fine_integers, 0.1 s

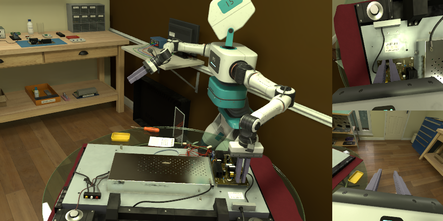R 637 -38 268, 81 12 -58, 14 -99 -1, 44. L 209 740 107, 0 4 -100, 99 -11 -1, 13. Base. Camera 719 1734 888, -16 -90 -42, -99 14 6
63749,-3752,26774,-27215,-1919,-14097,4353,20898,73989,10670,-23139,-20766,-369,1270,0,0,0

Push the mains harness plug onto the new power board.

63750,-3746,26772,-27210,-1918,-14098,4353,20799,73981,10470,-23157,-20761,-350,325,-1,-3,2
